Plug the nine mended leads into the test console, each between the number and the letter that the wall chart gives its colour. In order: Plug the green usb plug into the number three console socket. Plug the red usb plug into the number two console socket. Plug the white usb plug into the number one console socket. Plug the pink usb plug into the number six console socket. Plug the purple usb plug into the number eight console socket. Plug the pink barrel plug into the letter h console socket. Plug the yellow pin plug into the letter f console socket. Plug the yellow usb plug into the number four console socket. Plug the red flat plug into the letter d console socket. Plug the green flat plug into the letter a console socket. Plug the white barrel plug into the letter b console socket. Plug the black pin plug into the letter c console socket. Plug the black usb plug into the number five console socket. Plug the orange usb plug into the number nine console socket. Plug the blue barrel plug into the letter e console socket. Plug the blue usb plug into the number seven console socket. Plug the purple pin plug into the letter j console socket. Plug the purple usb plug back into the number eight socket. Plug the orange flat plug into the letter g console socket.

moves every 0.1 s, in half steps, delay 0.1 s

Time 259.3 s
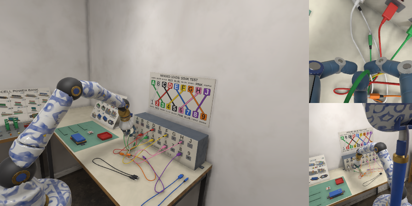C513 R464617493509595530576513436017t500486633i513507633m517490596e417527412

R499500498m492505517
R495500487498504501500m475514533
R492500473496510501500
R488498457496516501500m478512519
R484498446496520501500m487508510
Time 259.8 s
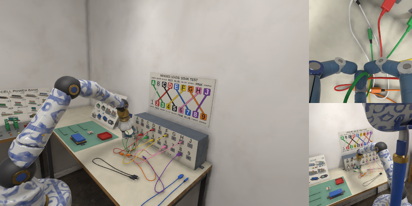C513 R463617488510595528571512431007t500486633i513507633m495503627e414524409

R481498439494524502500
R481500437493524503500
R483500444494522502500
R488500457496516501500
R493500470496510501500
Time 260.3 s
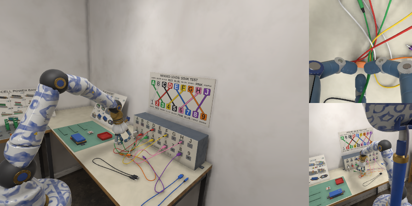C513 R459617473514597522556511418013t500486633i513507633m488507633e407519402

R494500483496506501500
R497498491
R499498496498502501500
hold
hold
